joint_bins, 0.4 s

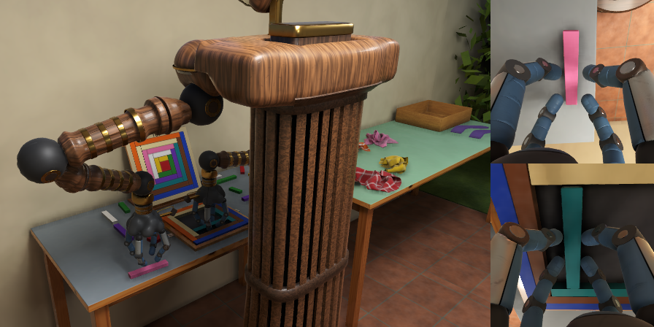R joints 44 41 -115 120 37 -99 130, 375 3 826, -1 0 -100, 69 -73 -1, 44, tips 0 -32 179, 31 0 179, 1 31 179, -31 0 179. L joints 88 84 -145 142 38 -65 108, 274 354 862, 0 0 -100, -78 -63 0, 47, tips 0 34 179, 34 0 179, 0 -33 179, -34 0 179. Torso joints 454. Base. Camera -906 949 1715, 70 -62 -36, -66 -75 1

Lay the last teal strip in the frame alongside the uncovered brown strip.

119 130 150 111 179 124 118 61 128 127 128 130 128 128 127 129 128 126 128 128 128 128 128 128 128 128 128 62 128 128 128 128 128 128 128 128 128 128 128 128 128 128 128 128
